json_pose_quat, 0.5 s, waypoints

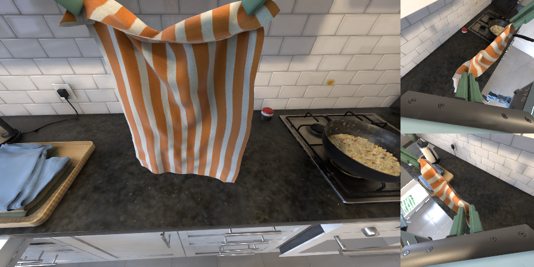R 400 -72 1411, 40 58 -71, 82 -58 -1, 10. L 404 172 1411, 39 -59 -70, -87 -49 -8, 3. Base. Head 0 42. Camera 143 0 1410, 74 0 -67, 0 -100 0
{"right": {"position": [0.400, -0.072, 1.411], "rotation": [0.181, -0.821, -0.422, -0.338], "gripper": 0.010}, "left": {"position": [0.404, 0.172, 1.411], "rotation": [0.164, 0.789, -0.479, 0.349], "gripper": 0.003}, "base": [0.000, 0.000, 0.000], "head": [0.001, 0.732]}

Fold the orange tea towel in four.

{"right": {"gripper": 0.005}, "left": {"rotation": [0.163, 0.789, -0.479, 0.349], "gripper": 0.000}}
